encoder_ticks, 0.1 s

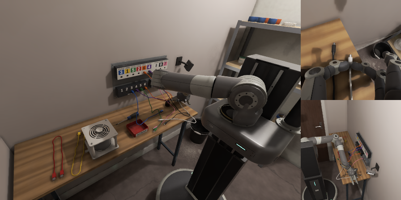R joints 67 98 -64 105 -20 -64 -151, -247 -560 841, -25 -50 -83, -90 44 0, 5, tips 0 -17 158, 30 99 175, 0 11 160, -30 103 173. Torso joints 918. Base. Camera 655 163 1562, -52 -66 -55, -81 58 7
2807,3163,1324,3245,1819,1316,325,5,0,-17,158,30,99,175,0,11,160,-30,103,173,918,0,0,2048

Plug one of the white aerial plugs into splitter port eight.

2814,3122,1304,3261,1771,1280,346,0,0,-3,149,30,92,178,0,-11,146,-30,104,172,919,0,0,2048
